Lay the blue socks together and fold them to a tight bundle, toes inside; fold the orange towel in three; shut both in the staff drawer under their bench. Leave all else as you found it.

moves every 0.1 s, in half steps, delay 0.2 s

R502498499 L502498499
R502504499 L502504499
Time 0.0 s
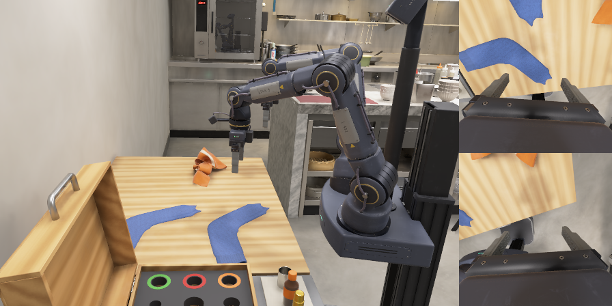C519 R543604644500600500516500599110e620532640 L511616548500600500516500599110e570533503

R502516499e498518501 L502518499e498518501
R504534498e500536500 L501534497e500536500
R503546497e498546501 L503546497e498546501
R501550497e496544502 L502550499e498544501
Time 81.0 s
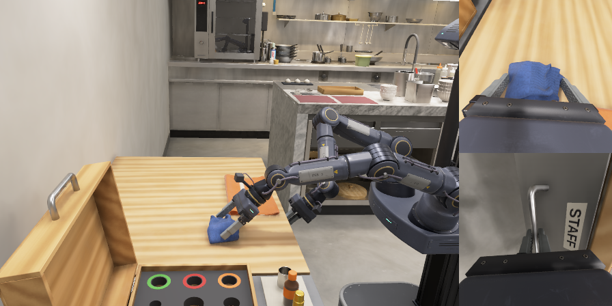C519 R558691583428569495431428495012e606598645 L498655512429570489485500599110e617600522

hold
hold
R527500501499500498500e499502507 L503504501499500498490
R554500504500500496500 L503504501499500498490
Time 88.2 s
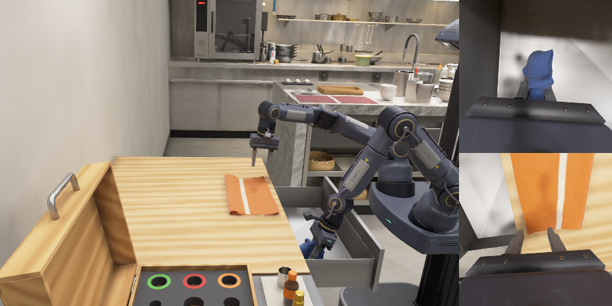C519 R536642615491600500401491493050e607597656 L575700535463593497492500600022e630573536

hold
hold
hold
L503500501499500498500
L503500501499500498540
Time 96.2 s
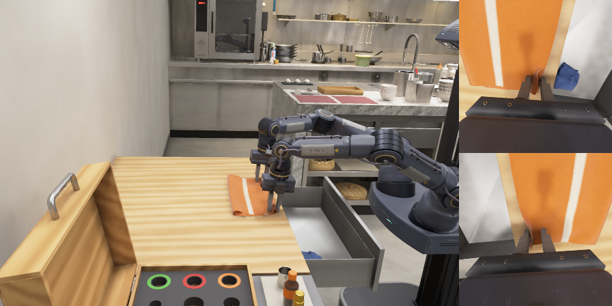C519 R538659615491600499401491489014e606604662 L544659551491600499599509510013e622588525

R501508502500500500492
R501508502499500498493
hold
hold
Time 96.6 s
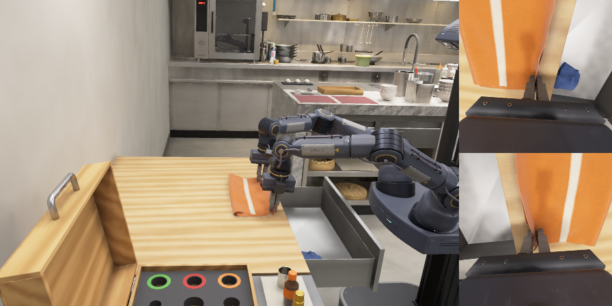C519 R538659615491600499401491489009e606604662 L544659551490600499599510510004e622588525

hold
hold
hold
hold
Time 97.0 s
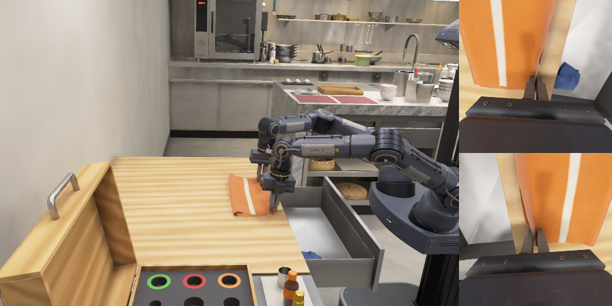C519 R537659615491600498401491489005e606604662 L544659551490600499599510510004e622587525

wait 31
R502510505 L503508501
R498510505 L498508501
R495510504 L496508500
R495510504 L496508500
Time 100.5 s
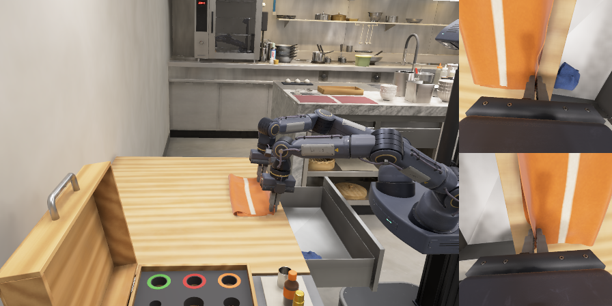C519 R537659615491600498401491489005e606604662 L544659551491600499599509510004e622588525

R495508504 L496508500
hold
hold
hold
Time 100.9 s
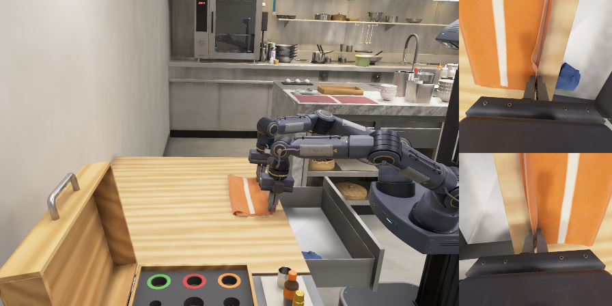C519 R536659615491600498401491489005e606605660 L543659551491600499599509510004e621589526

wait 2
R502484504501502506500 L504484498500500504500
R506456504501502511500 L508456498498500510500
R513424505500500515500 L513424500498500514500
R518404505499500516495e526452528 L518404505498500519500
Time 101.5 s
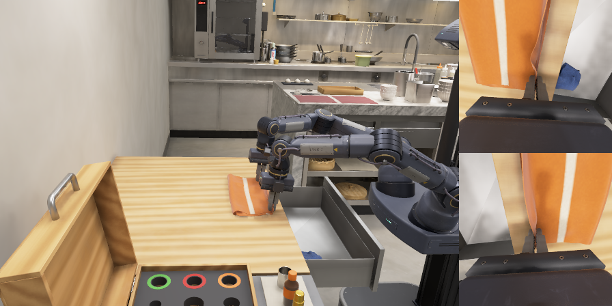C519 R536655616488599499401488490004e607602663 L543655551488599499599512510004e623585525

R521396508498500519500e529450531 L519396507498500519500
R523394512498500519500e533446529 L520394511499500518500
R529394515498502519500e540444530 L527394516499502518500
R540400519498502519500e545446536 L536398521498502519500
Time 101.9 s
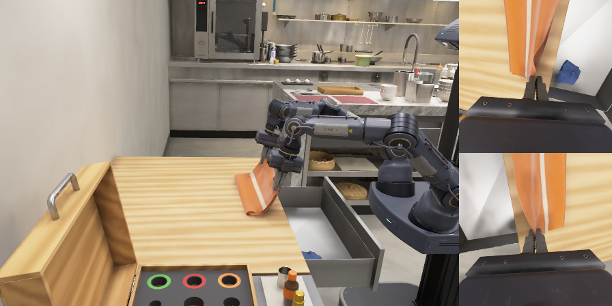C519 R540637617476597498403476490003e612593668 L546637552476597497597524510004e631575524

R561434532500502513500e556454556 L556434531498502514500
R576480542501502506500e562464568 L572480542499502507500
R574534541500502500500e551484567 L569534541500502500500
R557578533498502492500e529508553 L554576530501502493500
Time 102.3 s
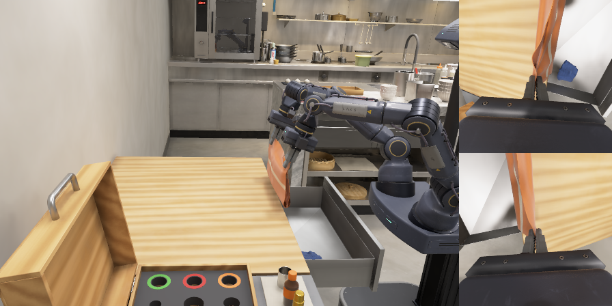C519 R552620624465593497407464492003e626579681 L557620559465594497593535508004e646562522

R526604519500500487500e496530530 L524602518501502488500
R503612507501500488500e475544513 L503610507501500488500
R491610500501500488500e463552501 L489612501501500488500
R489612501501500488500e462556498 L488614499501500488500
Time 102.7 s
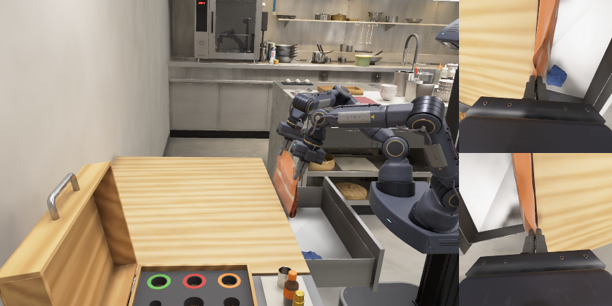C519 R558640628471596498405471493003e627584689 L564639564471596497595529507004e643564522

R496608500500500487500e463556495 L496608500500500487500
R511604499503500483500e466554493 L511604499500500485500
R534596502506500480500e473546495 L533594500500500480500
R554586504507500477500e480538496 L555586501497500475500
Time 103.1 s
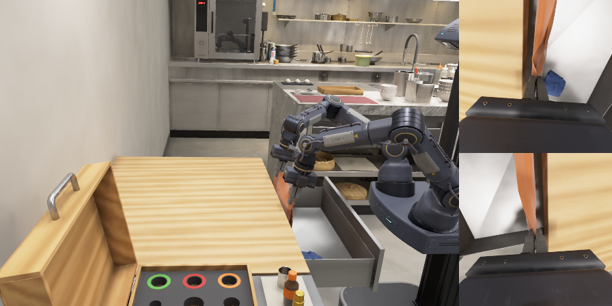C519 R557661628480598498402480493003e621593688 L562661564480598498598520507004e634572523

R566576505508500474500e485532496 L565576503496500473500
R571572505507500473500e484534494 L571574505496500471500
R566564505508500474500e485534496 L565564503496500473500
R566562505508500474500 L565562503496500473500
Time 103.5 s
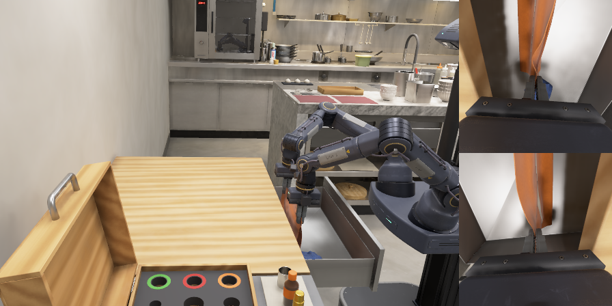C519 R570681629500600504400500492003e616603687 L575681565501600496600500507004e626581525

R563556504506500475500 L565556503497500475500
R563552504506500475500 L563552504497500475500
R561548503504500476500 L561548503498500477500
R558544502505500478500e489538496 L559544504498500477500
